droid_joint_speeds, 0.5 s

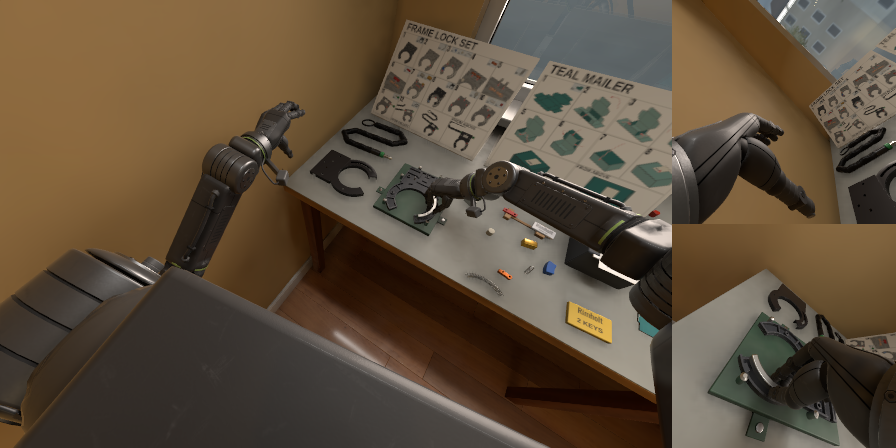R joints 77 25 -103 66 114 -37 -42, 593 -52 817, -1 3 -100, 37 93 2, 5, tips 14 28 105, 21 44 106, 5 46 105, -9 36 47, -18 35 42. L joints -4 29 11 131 18 -47 15, 520 312 997, 70 0 -71, -71 -1 -70, 81, tips 13 10 103, 18 -89 104, 3 -90 105, -11 -90 102, -24 -88 86. Torso joints 708. Base. Camera 116 29 1365, 49 22 -84, 40 -91 0

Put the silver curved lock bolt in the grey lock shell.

[0.00, -0.01, -0.01, 0.00, -0.01, 0.01, 0.03, 1.00, 0.000, 0.000, 0.000, 0.000, 0.000, 0.000, -0.001, 0.002, 0.002, 0.000, 0.000, 0.000, 0.000, 0.000, 0.000, 0.00, 0.00, 0.00, 0.00, 0.00, 0.00, 0.00, 0.00, 0.000, 0.000, 0.000, 0.000, 0.000, 0.000, 0.000, 0.000, 0.000, 0.000, 0.000, 0.000, 0.000, 0.000, 0.000, 0.000, 0.000, 0.000, 0.000]
